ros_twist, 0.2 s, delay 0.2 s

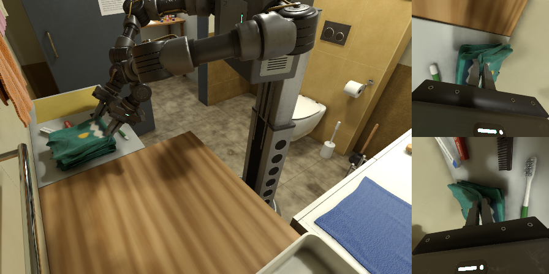R 669 -135 968, 63 33 -70, -67 -23 -71, 7. L 620 2 968, 70 14 -70, 67 23 71, 7. Base. Camera 498 802 1513, -25 -75 -62, -95 32 0

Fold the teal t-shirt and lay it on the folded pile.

right_twist: {linear: {x: -0.006, y: -0.004, z: -0.019}, angular: {x: 0.00, y: 0.00, z: 0.00}}
right_gripper: {position: 0.007}
left_twist: {linear: {x: -0.007, y: -0.006, z: -0.019}, angular: {x: 0.00, y: 0.00, z: 0.00}}
left_gripper: {position: 0.007}
cmd_vel: {linear: {x: 0.000, y: 0.000}, angular: {z: 0.00}}
